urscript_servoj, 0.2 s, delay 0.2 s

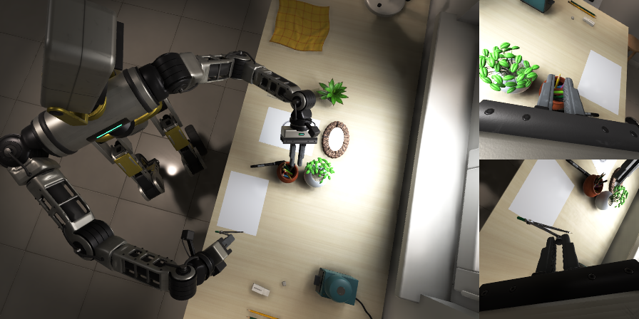R joints 77 -5 -52 51 -98 87 -138, 528 123 943, -9 58 -81, -10 80 59, 12. L joints -12 46 37 102 -91 73 -39, 425 442 870, 70 -44 -56, -48 -87 9, 16. Torso joints 325. Camera 481 195 1803, -17 9 -98, 50 86 0
servoj([1.3480, -0.0884, -0.9051, 0.8843, -1.7098, 1.5184, -2.4110]) # right
rq_move(228) # right
servoj([-0.2111, 0.8104, 0.6475, 1.7860, -1.5861, 1.2806, -0.6838]) # left
rq_move(219) # left
set_torso([0.325])

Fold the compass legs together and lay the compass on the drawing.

rq_move(254) # right
servoj([-0.1854, 0.8333, 0.6450, 1.8451, -1.5204, 1.3189, -0.8889]) # left
rq_move(177) # left
